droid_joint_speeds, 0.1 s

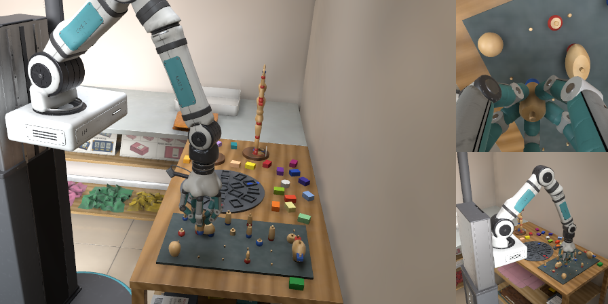R joints 6 38 117 -1 25 -33, 512 -48 113, 0 -1 -100, 88 47 0, 22, tips 0 -19 146, 19 -6 146, 11 16 146, -11 15 146, -17 -6 147. Torso joints 723. Base. Camera 809 -1039 790, -21 89 -41, 96 26 6

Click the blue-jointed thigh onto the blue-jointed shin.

[-0.47, -0.33, 0.25, 0.00, 0.08, 0.47, 0.96, 0.000, 0.000, 0.000, 0.000, 0.000, 0.000, 0.000, 0.000, 0.000, 0.005, -0.010, -0.005, 0.011, 0.001, -0.004, 0.000, 0.000, 0.000, 0.00]
